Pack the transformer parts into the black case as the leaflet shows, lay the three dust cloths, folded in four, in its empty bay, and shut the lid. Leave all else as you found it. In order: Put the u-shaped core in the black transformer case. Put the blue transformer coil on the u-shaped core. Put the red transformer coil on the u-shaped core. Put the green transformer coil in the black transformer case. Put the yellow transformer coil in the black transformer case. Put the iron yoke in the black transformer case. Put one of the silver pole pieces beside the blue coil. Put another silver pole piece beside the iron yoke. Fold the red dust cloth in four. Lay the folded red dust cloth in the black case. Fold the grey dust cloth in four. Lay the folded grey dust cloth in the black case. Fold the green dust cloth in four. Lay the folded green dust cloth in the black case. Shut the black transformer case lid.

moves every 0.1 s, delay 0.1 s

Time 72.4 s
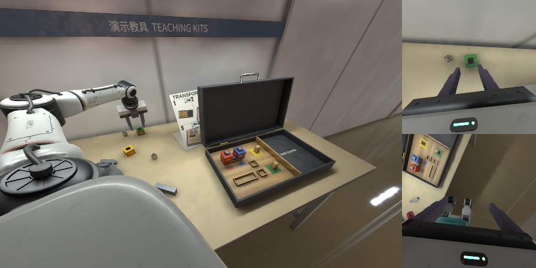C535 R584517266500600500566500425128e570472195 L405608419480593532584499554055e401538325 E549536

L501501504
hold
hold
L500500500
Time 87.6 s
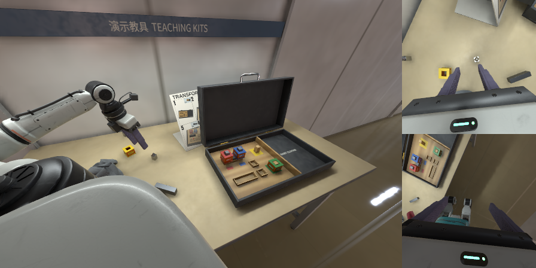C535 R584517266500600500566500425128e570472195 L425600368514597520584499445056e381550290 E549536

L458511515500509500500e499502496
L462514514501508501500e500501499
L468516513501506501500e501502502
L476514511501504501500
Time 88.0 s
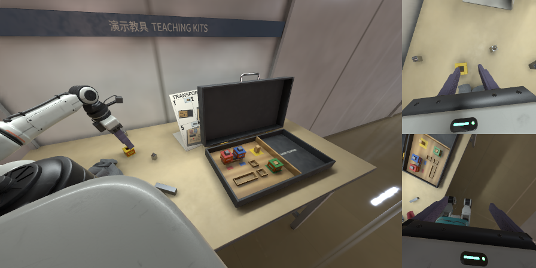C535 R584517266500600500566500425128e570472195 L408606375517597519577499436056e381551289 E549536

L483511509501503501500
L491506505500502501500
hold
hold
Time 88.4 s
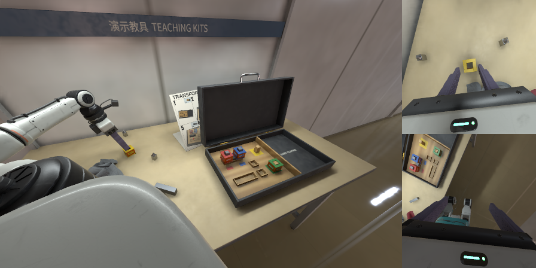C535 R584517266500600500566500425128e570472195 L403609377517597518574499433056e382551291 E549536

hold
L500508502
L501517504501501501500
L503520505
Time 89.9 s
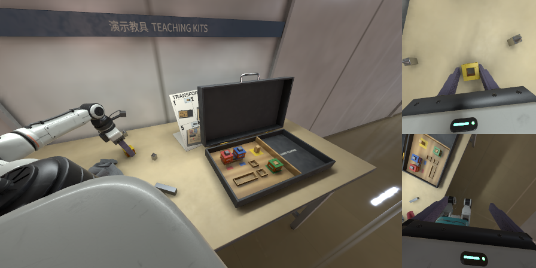C535 R584517266500600500566500425128e570472195 L405622380516597519574501433050e383552293 E549536

L500500500500500500494
hold
L500500500500500500494
hold
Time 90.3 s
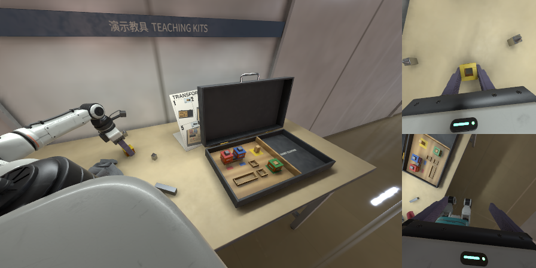C535 R584517266500600500566500425128e570472195 L405622380516597519574501433044e383552293 E549536

hold
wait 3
L499488498e500503499
L498475496
L502465492500501500500
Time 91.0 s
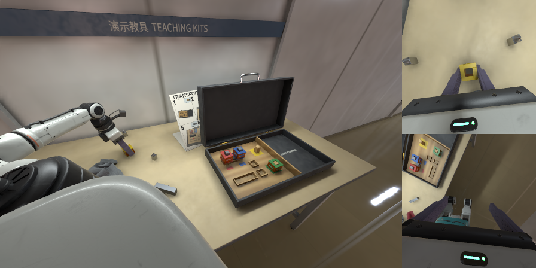C536 R584517266500600500566500425128e570472195 L405618379516597519574501433044e382552292 E549536

L509459487
L522464483500501500500
L534473481500502500500
L540480481499503499500e500500500
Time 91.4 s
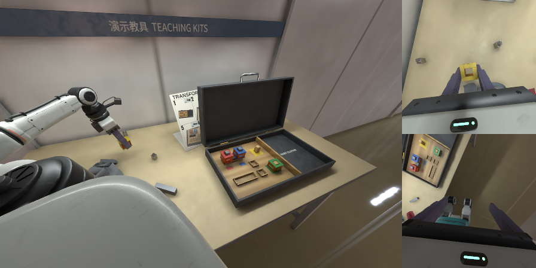C535 R584517266500600500566500425128e570472195 L412603373516597519573502432044e381549289 E549536

L543485482e501501504
L546488483500502499500e502500507
L546489483500502500500e503498511
L547490485499503500500e504497517
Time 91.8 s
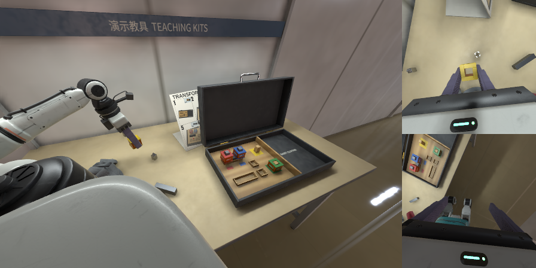C535 R584517266500600500566500425128e570472195 L431596365517597518571501429044e382549292 E549536

L547492486499504499500e506497520
L547493486500505499500e508495522
L548494486500505499500e510494526
L548494487500505499500
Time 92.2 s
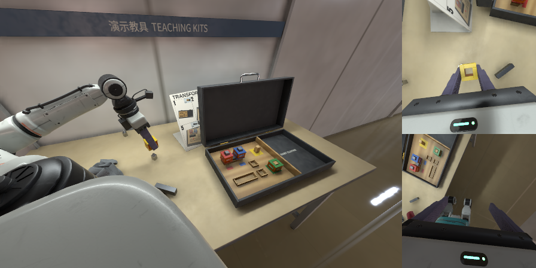C535 R584517266500600500566500425128e570472195 L452593359518597517566501425044e385547302 E549536

L548494488500505500500
L548495489499505500500
L549496491499505499500
L549496494500505499500
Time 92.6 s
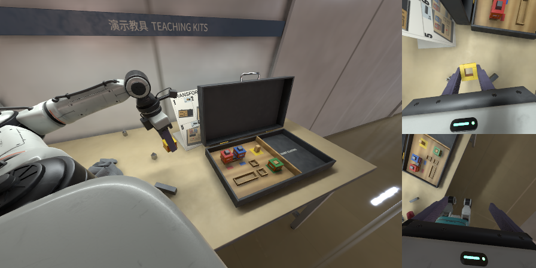C535 R584516266500600500566500425128e570472196 L473590354518597515561501420044e395542318 E549536

L549496497500505499500
L549497501500505499500
L549499506500505499500
L549499509501505500500e541489527
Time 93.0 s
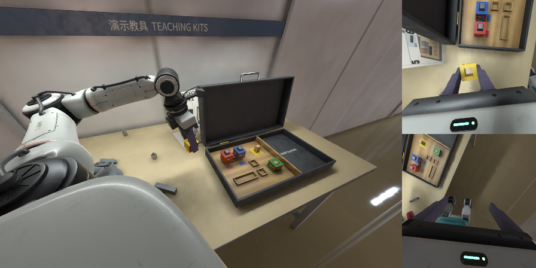C535 R584516266500600500566500425128e570472196 L495589353520597513554500416044e411538334 E549536

L548500511501505500500e542488524
L548500513501506499500
L548501513501506499500
L547501513501505500500
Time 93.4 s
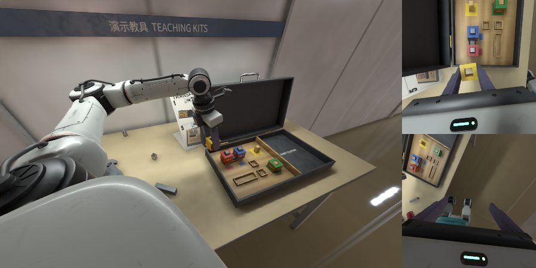C535 R584517266500600500566500425128e570472195 L517590358521597512547501412044e431535343 E549535

L547501513501505499500
L547501514501505499500
L547502514501505499500e544495504
L547503515501505499500
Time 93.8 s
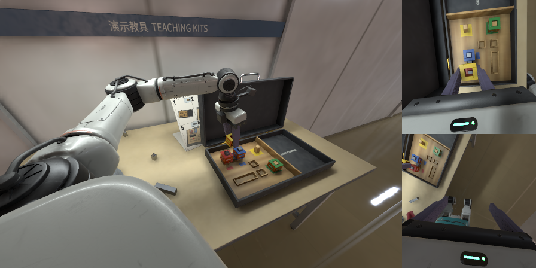C535 R584517266500600500566500425128e570472196 L538591364522597510540501408044e452533347 E549536

L546504516501504500500
L544509518
L542514520
L537516521
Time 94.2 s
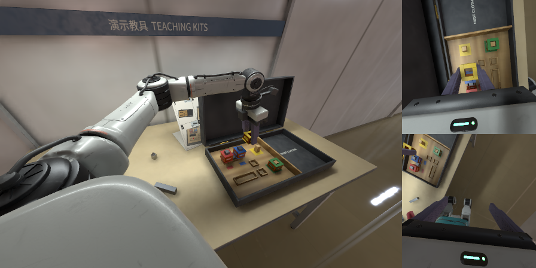C535 R584516266500600500566500425128e570472196 L558594371521597509536501407044e474534345 E549536

L531516520501500499500
L524513517
L517509513
L508505508
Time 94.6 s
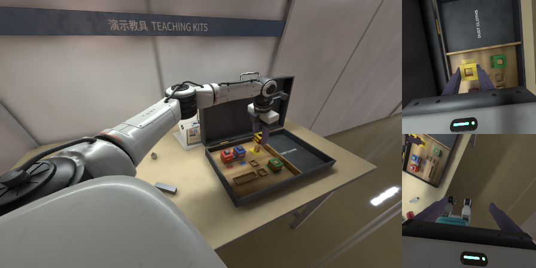C535 R584516266500600500566500425128e570472196 L571600378522597509536501407044e489537340 E549536

hold
hold
hold
hold
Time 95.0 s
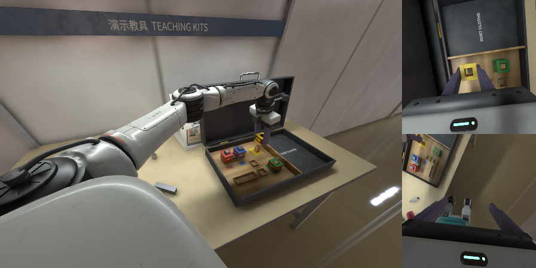C535 R584516266500600500566500425128e570472196 L573601379522597510536502407044e490538339 E549536

L497503499e495497502
L495507499
L495509499
L497510499
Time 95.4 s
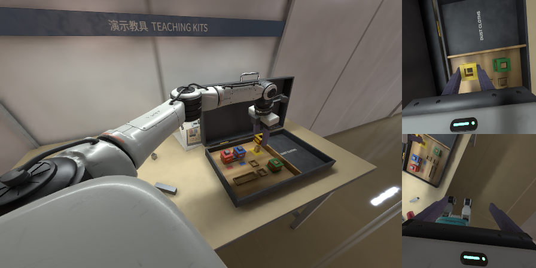C535 R584516266500600500566500425128e570472196 L571604379522597510536502407044e488538340 E549536

L499506500
hold
hold
hold
L500501500
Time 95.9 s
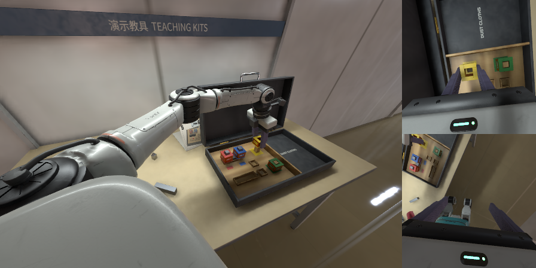C535 R584516266500600500566500425128e570472196 L571606379522597510536502407044e487539341 E549536

L500504500
L500505500
L500505500
L500504500
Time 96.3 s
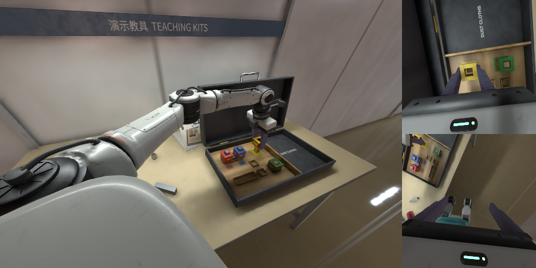C535 R584516266500600500566500425128e570472196 L571608379522597510536502407044e488540341 E549536

L500504500
L500505500
L499506501500500500500
L499506501
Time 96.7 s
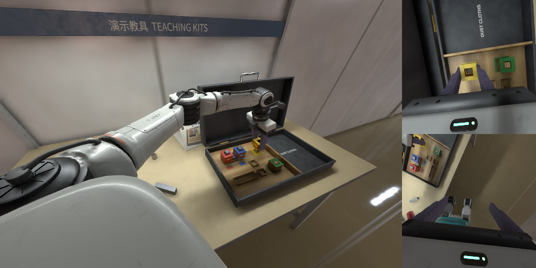C535 R584516266500600500566500425128e570472196 L571610379523597510536501407044e488541341 E549536

L499505501
L499505501
L499505501
L499505501
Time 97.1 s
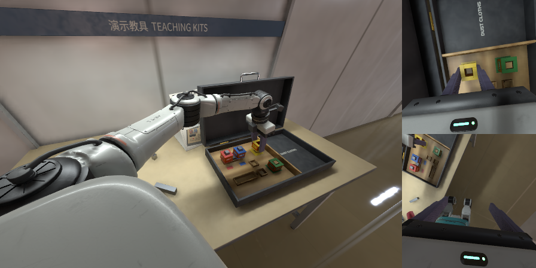C535 R584516266500600500566500425128e570472196 L571613378523597510536501407044e487543341 E549536

L499505501
L499505501
L499505501
L499506501
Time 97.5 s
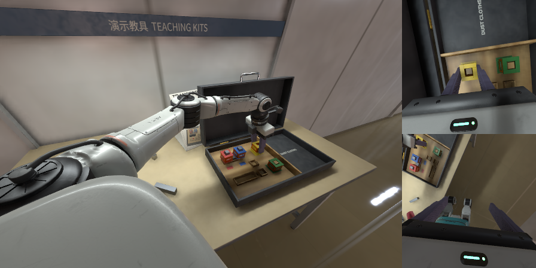C535 R584516266500600500566500425128e570472196 L571615378523597510536501407044e488544340 E549536

L499506501
L499505501
L499504501
hold
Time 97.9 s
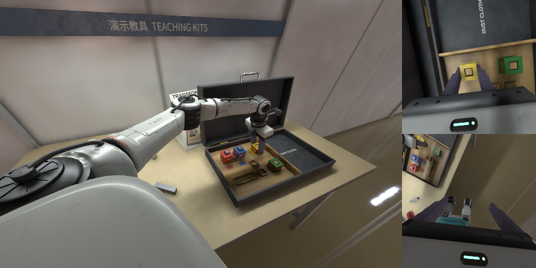C535 R584516266500600500566500425128e570472196 L571617378523597510536501407044e488545340 E549536

L499502501
hold
hold
L500500500500500500500
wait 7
L500500500500500500512
hold
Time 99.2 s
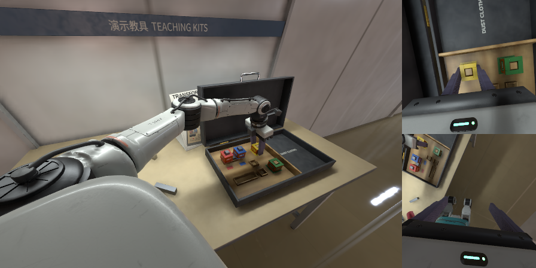C535 R584516266500600500566500425128e570472196 L571618378523597509536500407044e488545340 E549536

hold
hold
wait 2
L499490500501500500540
L498479500501500501540
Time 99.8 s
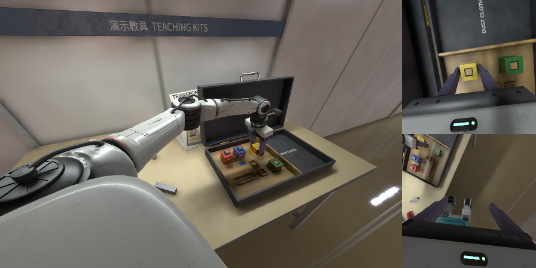C535 R584516266500600500566500425128e570472196 L571617378523597509536501407066e487544340 E549536

L494467498500499501527
L489462493499498502500
L479467485498496503500
L470477477497494504500e471483509
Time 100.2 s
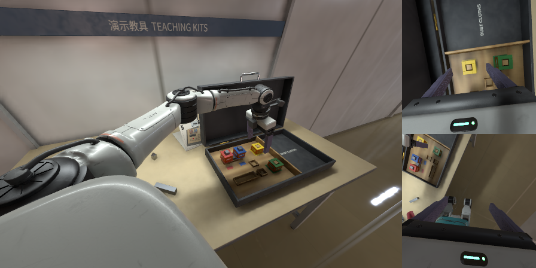C535 R584516266500600500566500425128e570472196 L567603376521597510538502407104e481537343 E549536

Re500500500 L464486474497493504500e467488509
L461492474496492505500e468495508
L459496474496490505500e468496506
L457500475495488505500e467496504
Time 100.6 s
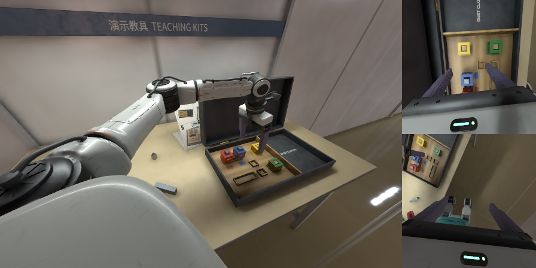C535 R584517266500600500566500425128e570472196 L551597365514599508548500412104e466534347 E549536

L457500476495488505500e470500503
L457499476495488506500e469499501
L456500477495488506500
L456500478495488505500
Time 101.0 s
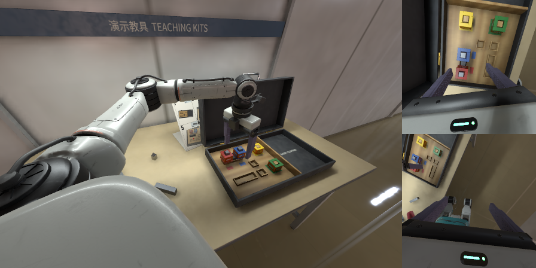C535 R584516266500600500566500425128e570472196 L532596355505600504564500423104e452533347 E549536

L456500479495488505500
L455500480495488506500
L455501481495489505500
L455502482495489504500
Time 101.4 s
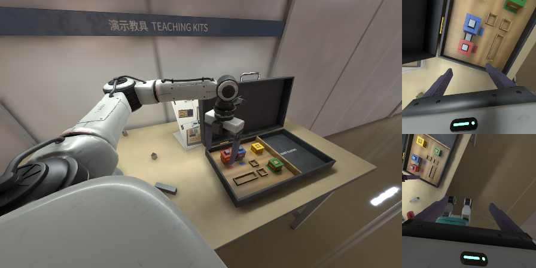C535 R584516266500600500566500425128e570472196 L513596346498600498577500436104e437534345 E549536

L454504483494488504500
L455505484494488504500
L456507485495489503500
L456510484495489503500
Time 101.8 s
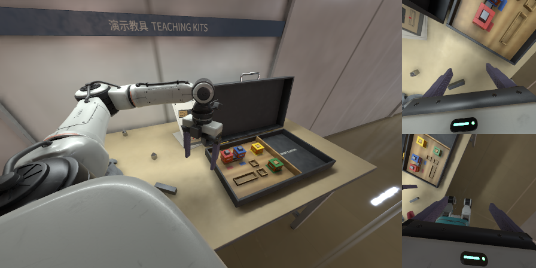C535 R584516266500600500566500425128e570472196 L493597338495599490587500450104e419537338 E549536

L456511485495488503500
L458512485495489503500
L462515486496491502500
L468517488497494502500
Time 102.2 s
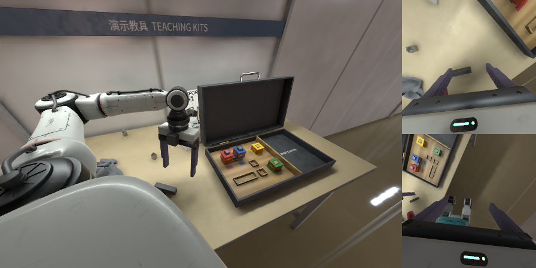C535 R584516266500600500566500425128e570472196 L474603331494598482594500466104e403540327 E549536

L476515490498496502500e482504480
L483513493498497501500e488505485
L492507497
L498502499
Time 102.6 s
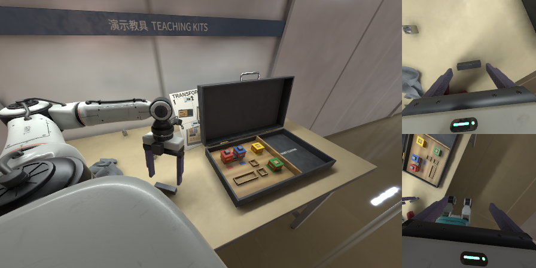C535 R584516266500600500566500425128e570472196 L464609327494597479596500472104e396541320 E549536

hold
hold
hold
L501506499501501500500
L503513497501502500500
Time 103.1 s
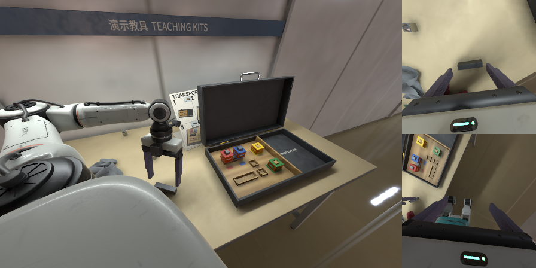C535 R584516266500600500566500425128e570472196 L464609327493598479596500471104e397541320 E549536

L502515497
L501514497
L499515497
L498514497
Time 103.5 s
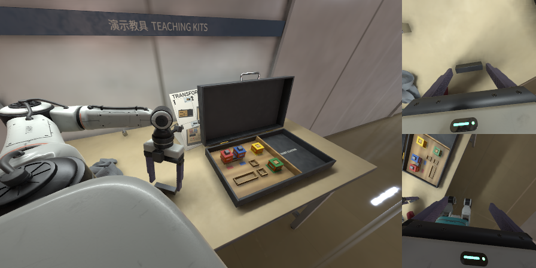C535 R584516266500600500566500425128e570472196 L465616326493598480595501470104e397540321 E549536

L499508498
hold
hold
L500500500500500499460
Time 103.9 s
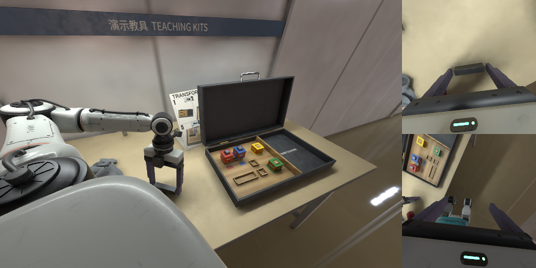C535 R584516266500600500566500425128e570472196 L464619325493598480595501470104e397540321 E549536

L500500500500500499460
L500500500500500500460
hold
L500500501500500500460
